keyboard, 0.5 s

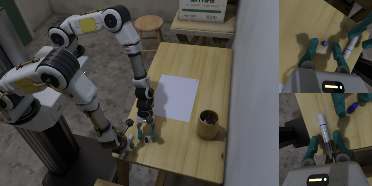R -135 852 540, 16 88 44, 94 0 -34, 36. L -48 855 576, -3 81 -59, -100 0 5, 36. Camera 1634, -6 71 70, 100 9 0

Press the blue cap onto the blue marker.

R> d1 f9 w4 L> f8 s6
